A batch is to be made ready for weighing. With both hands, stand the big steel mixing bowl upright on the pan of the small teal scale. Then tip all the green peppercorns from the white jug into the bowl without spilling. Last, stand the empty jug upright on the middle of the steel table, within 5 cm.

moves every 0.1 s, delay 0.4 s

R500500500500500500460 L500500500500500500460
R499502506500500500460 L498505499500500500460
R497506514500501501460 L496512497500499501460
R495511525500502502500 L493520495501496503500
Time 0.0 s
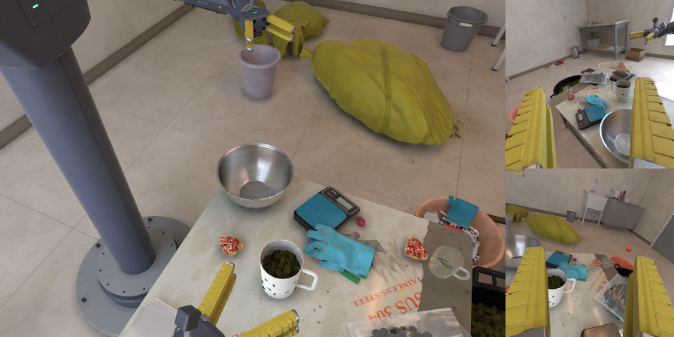C547 R501641310567507574574484434110e380613283 L512625496540507409408503460110e405602565

R494514533500504504460 L492525494502493505500
R494517540501507507460 L490528493503491507500
R493519544501510510464 L490529493503489509500
R492520546501512511500 L490529494504488509500
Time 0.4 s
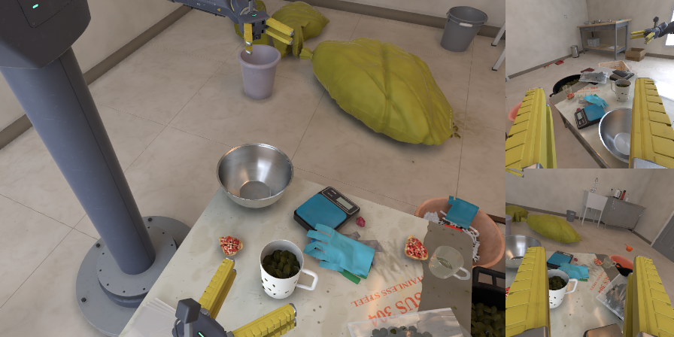C547 R500644317569509572573485433093e378615285 L510630495543509410410501457110e403604564

R491520547500512511500 L490529494504488510460
R493517540500511509500 L492525495503490508460
R495512528500508507500 L494517496502493506466
R497509520501505505500 L496512497502495504500
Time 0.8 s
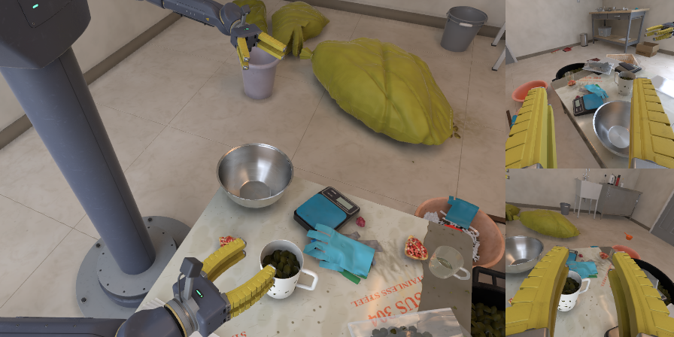C547 R498651333576517563565495424051e370619291 L507641492553517417417494445096e395606562

R497507517501504505500 L497510498502496504500
R498507519500504504500 L496511498502496504500
R498507519500505504500e538471467 L496512498502495504500
R496509521501505505500e541475474 L495513497502495504500
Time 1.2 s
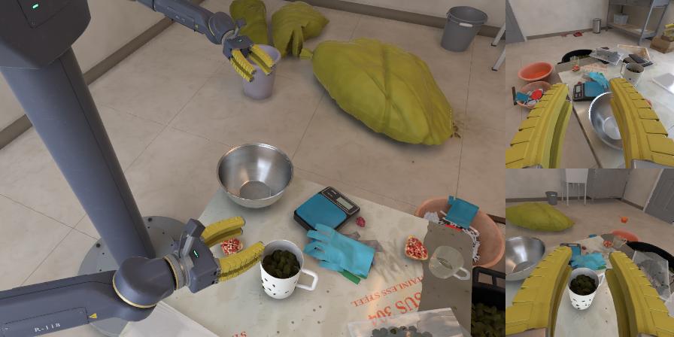C547 R495657347581525553555502416051e369617289 L504650490561526425425488435050e392605563

R494512521500506507500e535485486 L495515497502494504500
R494512524500506507500e527497498 L495516496502494505500
R494514529500507508500 L494519496502493506500
R493517539500510510500 L493524494503491508500
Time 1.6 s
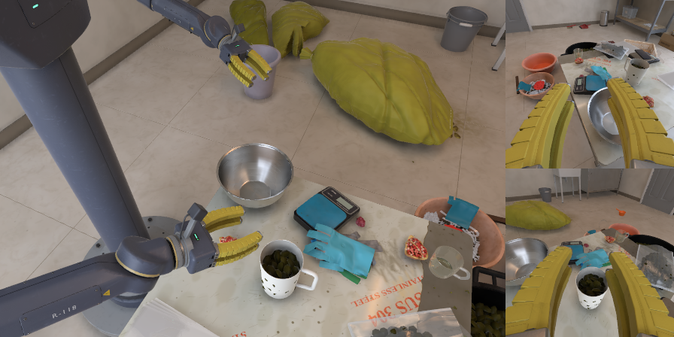C547 R494660356583530548548506412051e382608278 L502655489564532430431486429050e391604564

R492520546500511511500 L492528493503489509500
R491521549501512512500 L492529495504488510500
R491521547501512512500 L492530496504488510500
R491522548501512512500 L493531497504488510500
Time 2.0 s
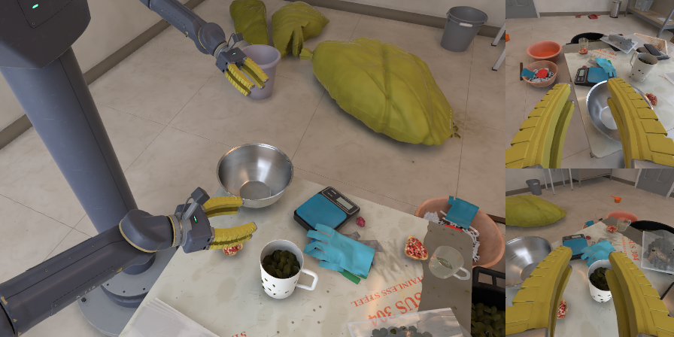C547 R491666370584540537535512407051e392611281 L500664486569540439441482421050e395601566

R492523547500512512500 L492532494504488510500
R493526545500512512500 L494531494505489510500
R496529543501512512500 L496531494504489510500
R497533540501512511500 L498531494504488510500
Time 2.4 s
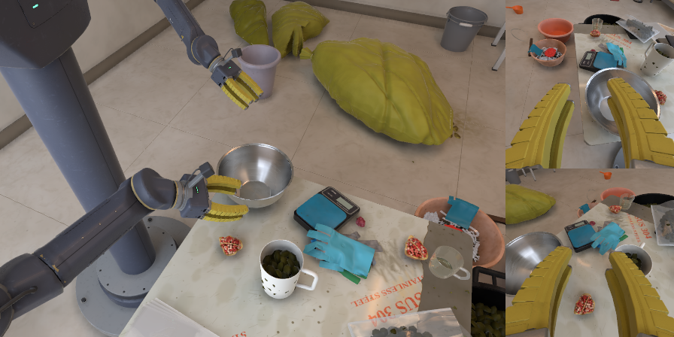C547 R487675390581553524517518403051e396626300 L496676485572552454459479411050e409597568

R500535534500510509500 L499532494503489509500
R503535525500506506500 L501531494503492507500
R505532516500503503500 L502529495502495505500
R505525509 L503523496
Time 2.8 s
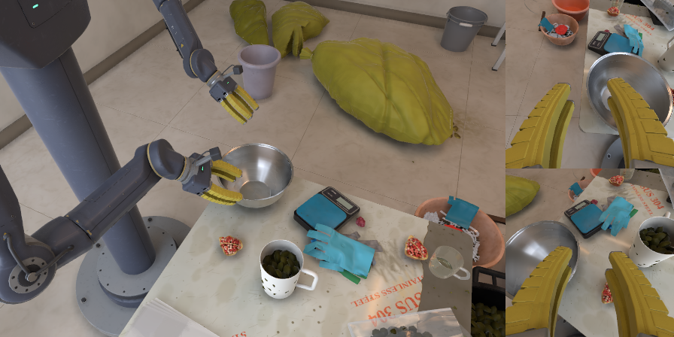C547 R486686405575565512499520402051e396638325 L495688482571563467475479405050e414604562

R503517504 L502515498501499501500
L501506499
L500501499
hold
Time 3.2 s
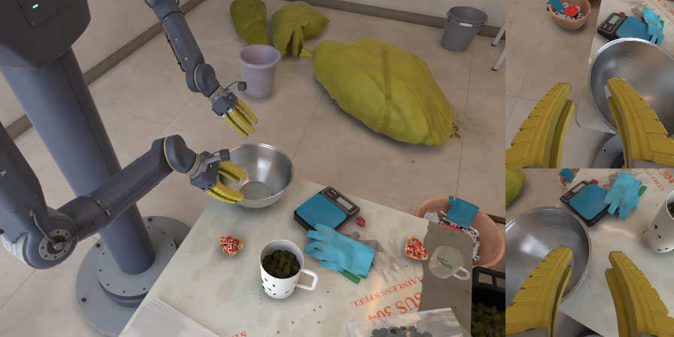C547 R488700413572569507492519402051e398641339 L496700480568569475484480403050e416611555

hold
R504507501 L503507498
R507515502 L506515496
R511524504 L509523493
R512528504 L511527492
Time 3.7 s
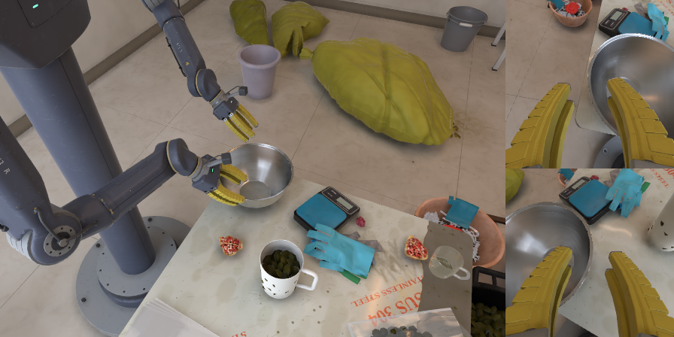C547 R488701413572569508492519402051e398641339 L496701480568569475484481403050e416612554

R512527504 L511527492
R510523503 L510523494
R508517504 L506518495
R505512502 L505513497
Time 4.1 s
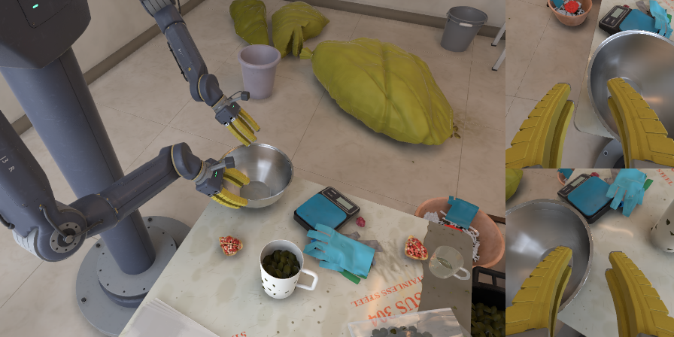C547 R491709415572569508492519402051e402641344 L499708478568569475484481403050e418618547

R502507501 L502506498
hold
L500500500
hold
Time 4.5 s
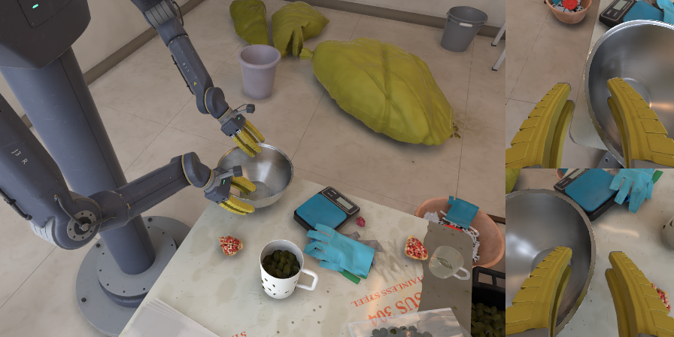C547 R495717416572569508492519402051e406641348 L502718475568569475484481403050e419622541

R500500500500500500460 L500500500500500500460
R500500500500500500460 L500500500500500500460
R500500500500500500460 L500500500500500500460
L500500500500500500460
R500500500500500500460 L500500500500500500463
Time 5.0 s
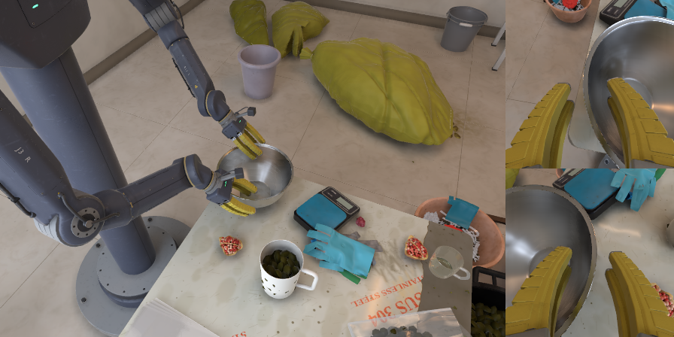C547 R496719416572569508492519402051e407641349 L503719475568569475484481403050e419623540

R500500500500500500463
hold
L499499497499500500500
hold
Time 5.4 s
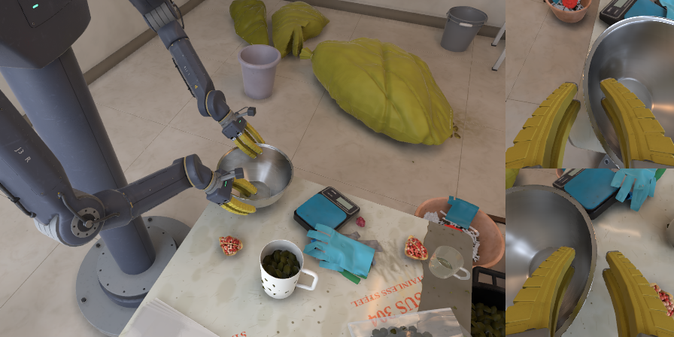C547 R496719416572569508492519402030e407641349 L503719475568569475484481403018e419623540

hold
R500499503
hold
hold
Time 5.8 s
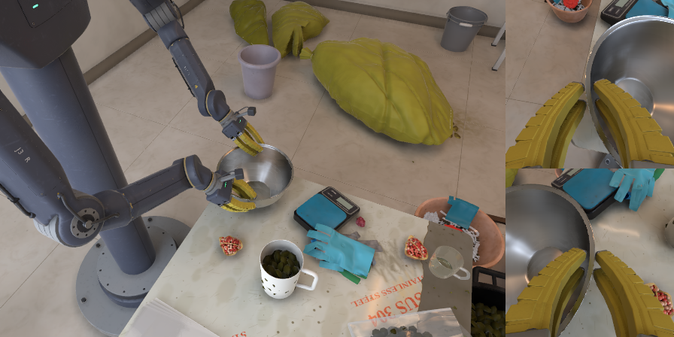C547 R496719415572569507492519402011e407641348 L503719476568569476485481403011e419623540

R504492501 L503492495
R508483499 L507483493
R514474496 L514475490
R518470493 L519470487
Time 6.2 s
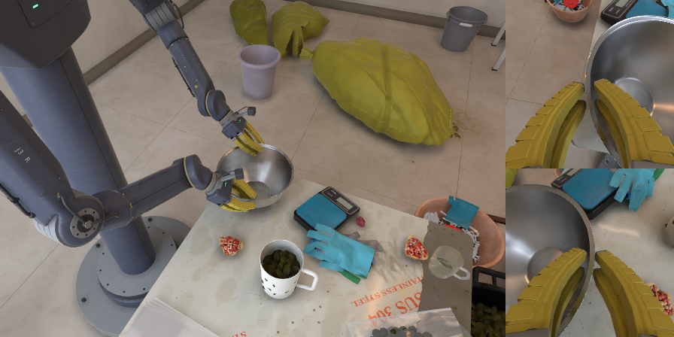C547 R496719415572569507492519402011e407641348 L503719476568569476485481403011e419623540

R528469488 L527469483
R535472484 L535472478
R542481481 L541481475
R545490478 L545490473
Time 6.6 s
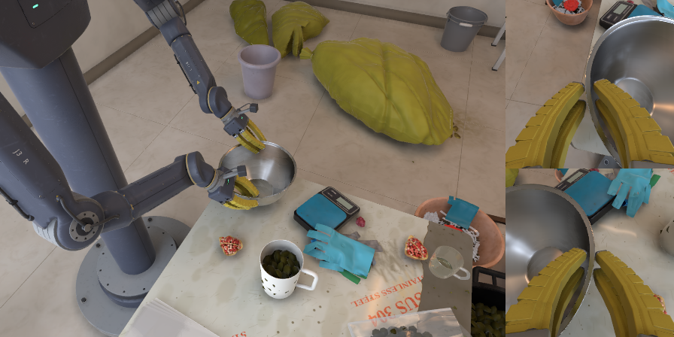C547 R499712413572569507492519402011e409640344 L507712474568569476485482403011e425619543

R547496478 L546497472
R547498477 L546498472
R546499478 L545498472
R545499478 L545499473
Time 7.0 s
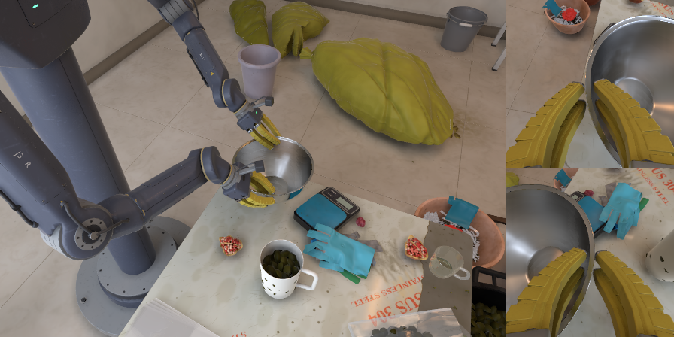C547 R517702404572569507492519402011e420636338 L524702465568569476485481403011e438617538

R541501480 L541501475
R535503484 L534503478
R526505488 L526505483
R520506492 L520506486
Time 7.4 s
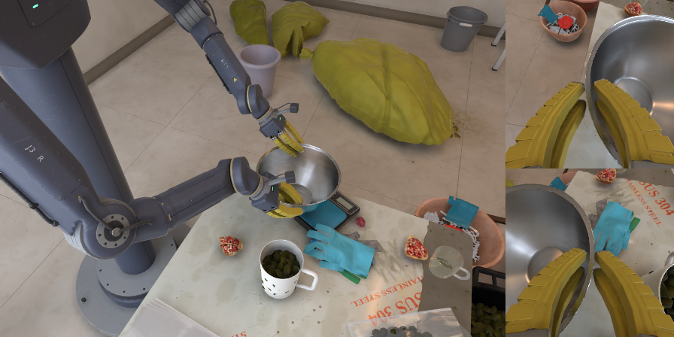C547 R536702394572569508492519402011e433629336 L543702455568569476484481403011e453617524

R514507495 L514507490
R510506497 L510506492
R506505499 L506505494
R504503501 L503503495
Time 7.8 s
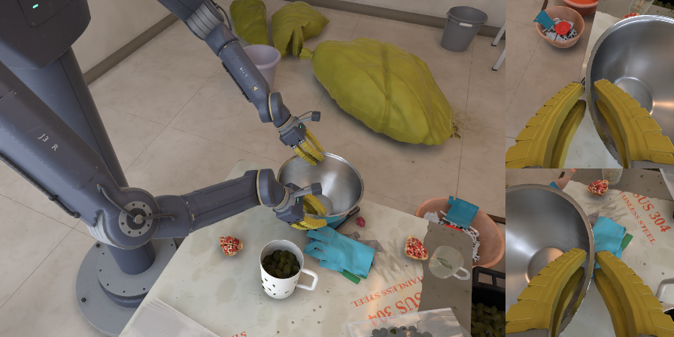C547 R546704388572569508492519402011e442624338 L554704449568569476484481403011e462617512

R502502502
L500500497
hold
hold
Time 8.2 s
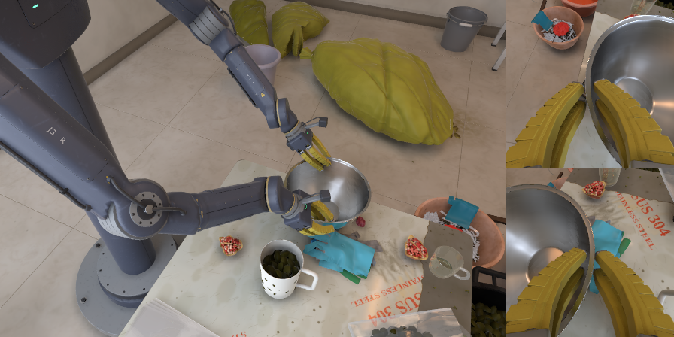C547 R550707386572569507492519402011e445623341 L558707447568569476485481403011e464617507

L500500497
R500500502500500500540 L500500497499500500539
R500500502500500500540
R500500502500500500540
R500500502500499500540
R500500502500499500540
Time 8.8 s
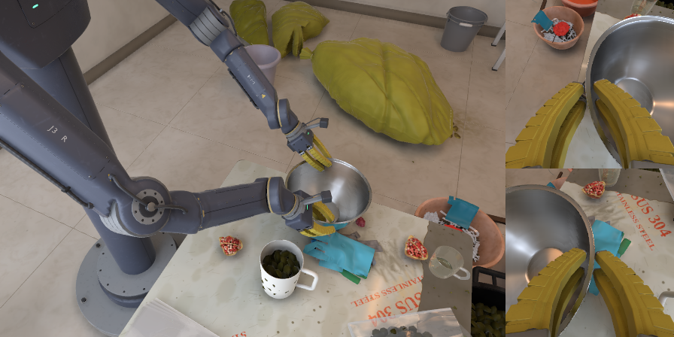C547 R551707386572569507492519402011e445623341 L558707447568569476485481403011e464617507

R500500500500500500540
R500500500500500500540
R500500500500500500540
R500500500500500500540
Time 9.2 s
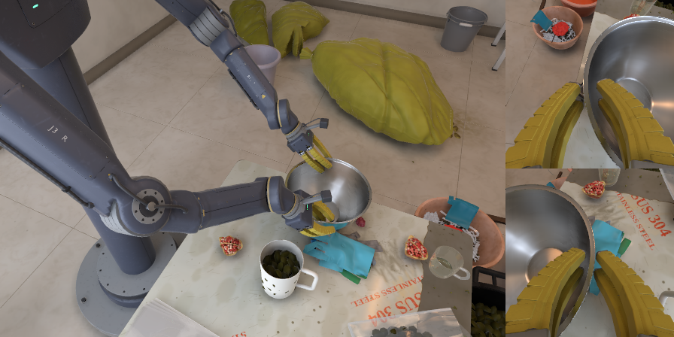C547 R551707387572569508492519402032e445623342 L558707446568569475485480403040e464617507

R500500500500500500539
hold
hold
hold
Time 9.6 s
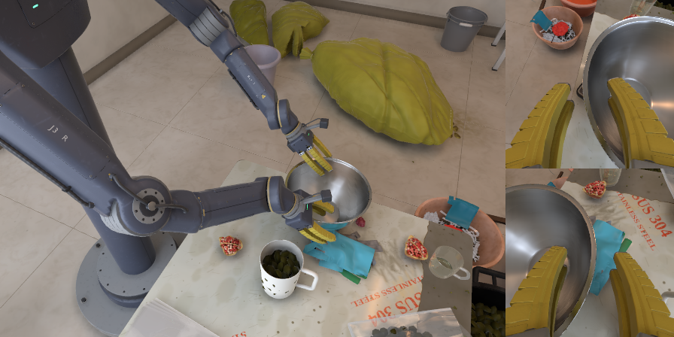C547 R551707387572569508492519402078e445623342 L558707446568569475485480403051e464617507

hold
hold
hold
R499499500 L499499500
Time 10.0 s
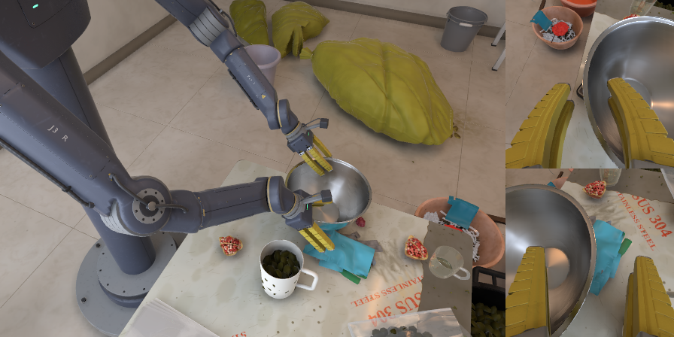C547 R551707387572569508492519402110e445623342 L558707446568569475485480403051e464618507

R499498500 L499498500
R498496499 L499496501
R497492498 L498493502
R491485496 L495486505
R485476495 L492477507
R476470491 L492468513500498500500e493491532
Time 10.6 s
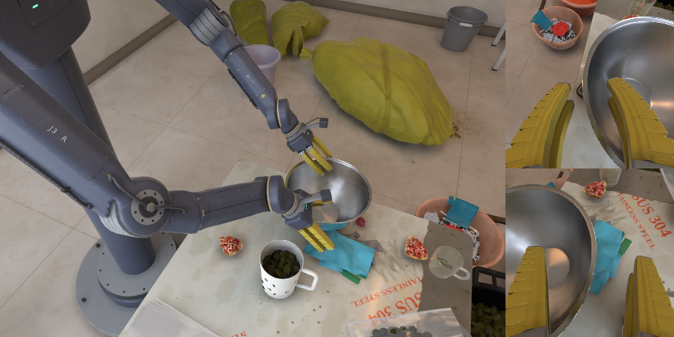C547 R550706387572569508492519402110e445623341 L557706446568569475485480403051e463617508

R467467488498500499500 L493461517500495500500
R458470485497500498500 L497459523500493500500
R453476484496499497500 L505462528500492500500
R451485482496499496500 L513468534500491500500
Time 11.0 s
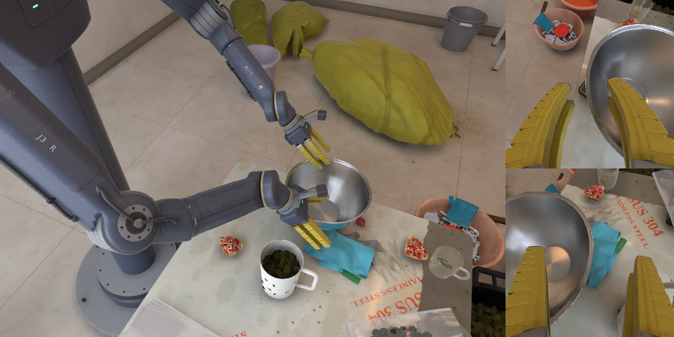C547 R542695384572569507492519402110e439624330 L554695450569569477487481403051e462614517

R449493482496500496500 L518473537500491500500
R448502482495500497500 L518478537500492500500
R449509482495500497500 L518482535500493500500
R450517482496500497500 L515488530500494500500
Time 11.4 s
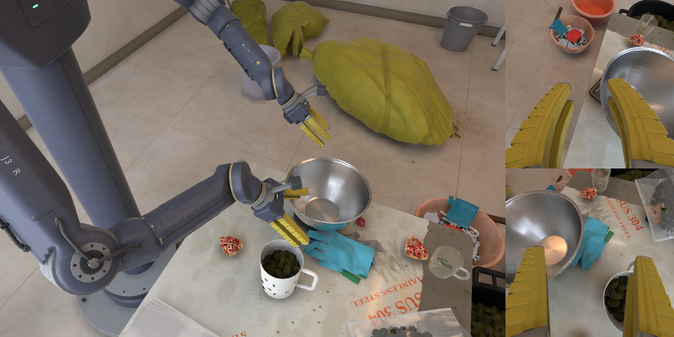C547 R523686377575566504494513401110e424626314 L557680463571569485499481402051e461609529

R452524483496500497500 L511492523
R456531484495499497500 L507494514
R461537485495499497500
R471540487496500497500 L501500501
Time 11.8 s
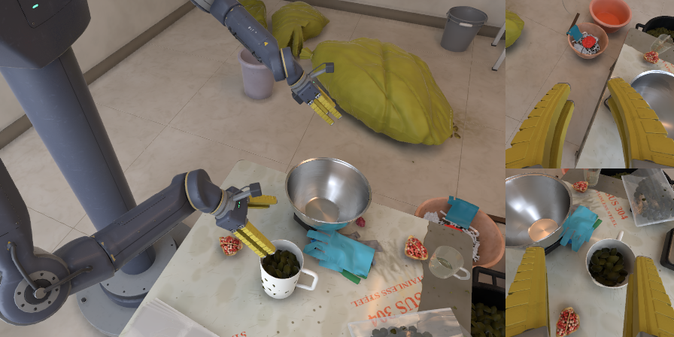C547 R504689370577564500494508401110e406627306 L563674475572569491507480402051e462603536

R484539488497500497500
R498534492
R508526495499500500500
R510515498
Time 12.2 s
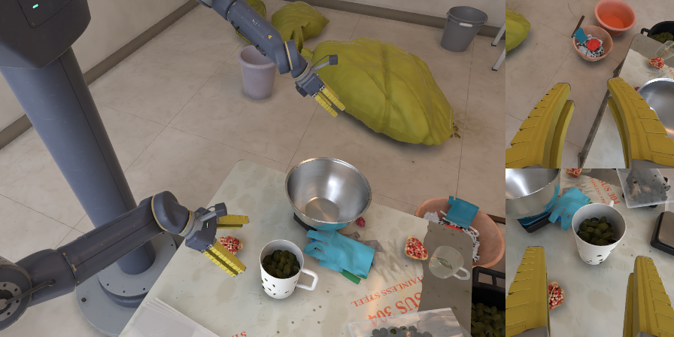C547 R487706363580560497495501400110e392629305 L565672479572569492508480402051e462601537

R505506499
hold
hold
hold
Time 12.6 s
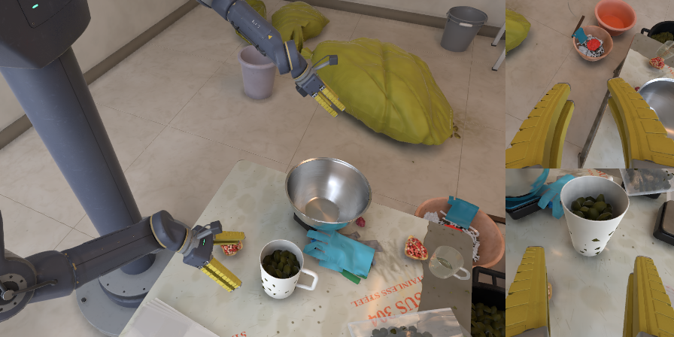C547 R490715361581559496495500400110e394632310 L565672479572569492508481402051e462601537

R510504499
R521509499
R534513499
R538516499500500500500
R538515498
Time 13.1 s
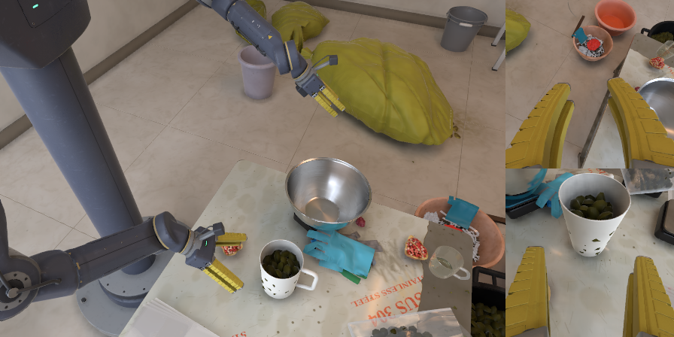C547 R490715361581559496495500400110e395632311 L565672479572569492508481402051e462601537

R530513499
R523509499
R517507499
R512505499
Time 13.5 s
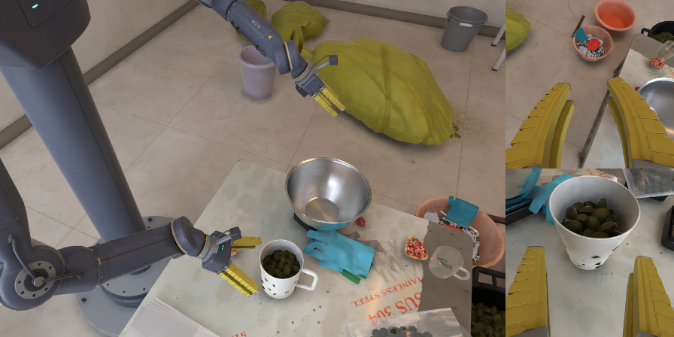C547 R504721361581559496495500400110e407633319 L565672479572569492508481402051e462601537

R507504500
R504501500
hold
hold
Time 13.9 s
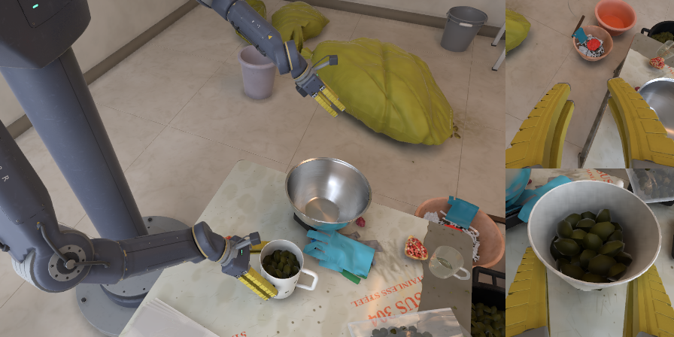C547 R514725360581559496495500400110e414634324 L565672479572569492508481402051e462601537

hold
R499500500500500500460
R499501500500500500460
R500501500500500500460
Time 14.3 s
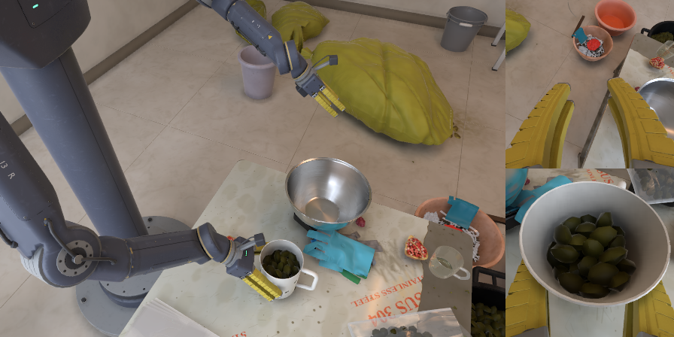C547 R515726360581559496495500400110e415634325 L565672479572569492508481402051e462601537

hold
R500499500500500500490
R500499500500500500490
R500499500500500500490
R501499500500500500490
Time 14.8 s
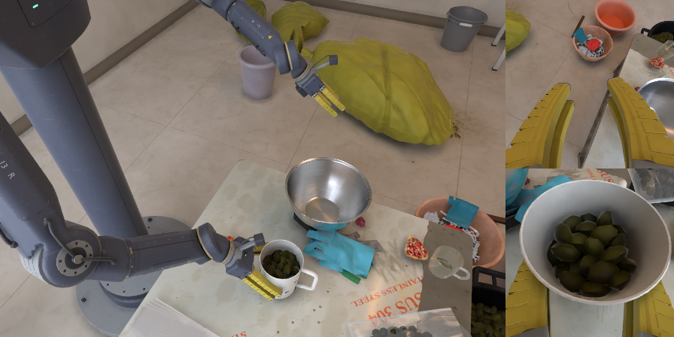C547 R514726360581559496495500400101e414634325 L565672479572569492508481402051e462601537

hold
R500499500
hold
hold
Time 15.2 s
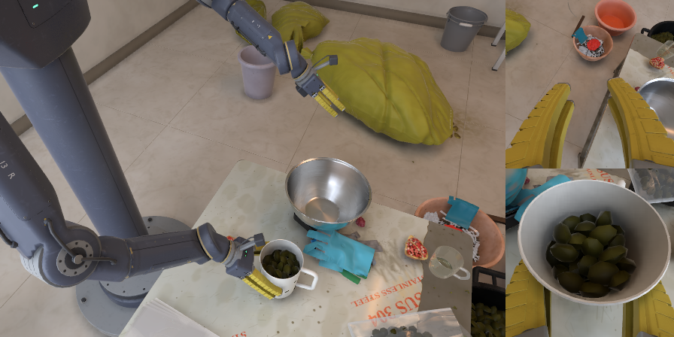C547 R515726360581559496495500400100e414634325 L565672479572569492508481402051e462601537

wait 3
R502490500
R505479500
R510468500499497500500
R514462501498493500500e513483471
R520458500492491501500
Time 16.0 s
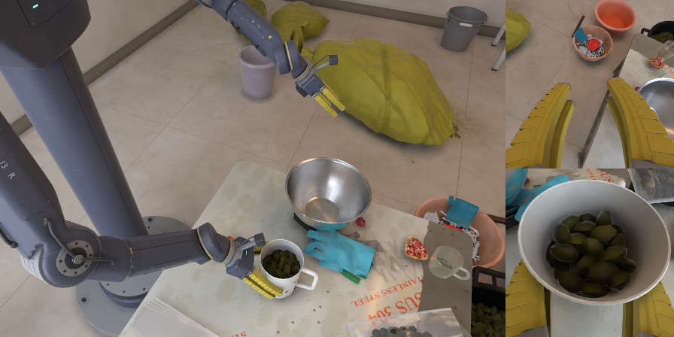C547 R515723360581559496495500400100e414633324 L565672479572569492508481402051e462601537

R526457500487490503500
R530461500484491503500
R533468499483491503500
R536474499482492502500
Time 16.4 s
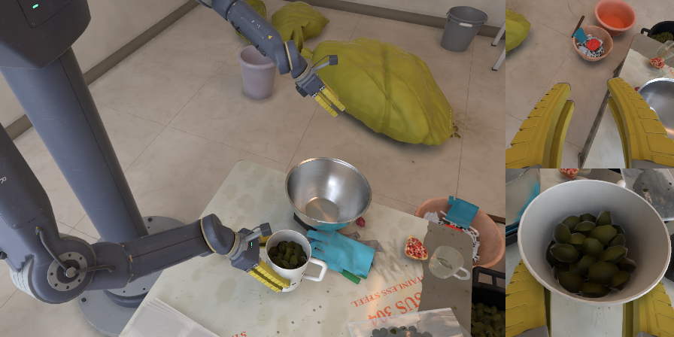C547 R520710360580560499503495400100e419627313 L565672479572569492508481402051e462601537

R538478499482492501500
R537481502482492501500
R535483504483493501500
R532485507484494500500
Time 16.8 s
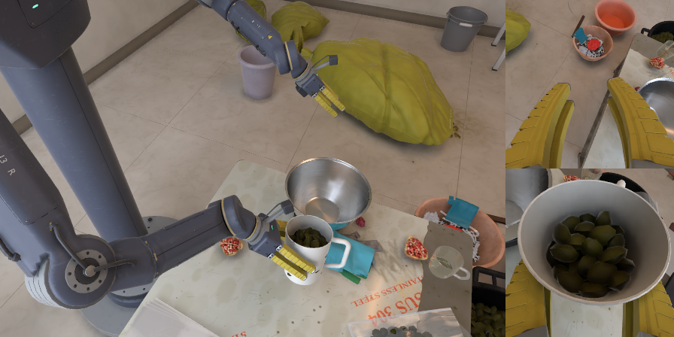C547 R535695360578562493517468407100e433618310 L565672478572569492508481402051e462601537

R528488509485494500500
R521491510487495500500
R516493510490496499500
R508496506495498499500
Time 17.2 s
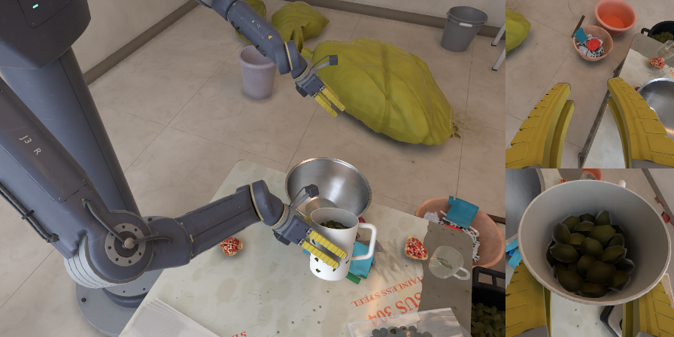C547 R550689362578561486527447419100e447613316 L565672479572569492508481402051e462601537

hold
hold
hold
hold
